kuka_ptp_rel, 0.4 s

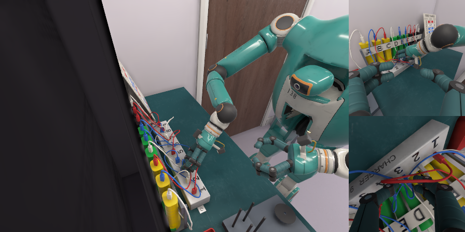R joints 57 31 -55 92 17 -70 13, 609 -71 77, 72 6 -69, 38 80 46, 29, tips 0 -25 146, 12 21 147, -12 23 147. L joints 17 23 -8 125 56 -57 68, 461 69 199, 59 -75 -28, -79 -62 0, 49, tips 0 34 131, 12 -32 132, -12 -32 132. Torso joints 484. Base. Camera 808 253 633, -34 -68 -65, -88 47 -4

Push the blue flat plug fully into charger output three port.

R: PTP_REL {A1 -2.99, A2 6.63, A3 3.56, A4 17.75, A5 3.60, A6 -9.41, A7 4.98}
R: GRIP(35.0)
R: SET_thumb({thumb_x 0.0, thumb_y -3.4, thumb_z -1.1})
R: SET_index({index_x 0.0, index_y 7.1, index_z -0.8})
R: SET_middle({middle_x 0.0, middle_y 5.8, middle_z -0.1})
L: PTP_REL {A1 -0.03, A2 -0.01, A3 -0.05, A4 -0.17, A5 0.05, A6 0.06, A7 -0.08}
